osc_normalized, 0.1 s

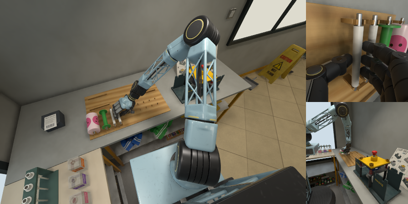R 575 256 59, -4 66 -75, -5 75 66, 13, tips 0 -20 175, 30 17 178, 0 17 178, -30 17 178. Base. Head -19 53. Camera 10 179 887, 57 -20 -80, -33 -94 0

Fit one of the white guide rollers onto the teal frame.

[0.000, 0.000, 0.000, 0.000, 0.000, 0.000, 0.99, 0.000, 0.000, 0.000, 0.000, 0.000, 0.000, 0.000, 0.000, 0.000, 0.000, 0.000, 0.000, 0.000, 0.000, 0.000, 0.000, 0.000]
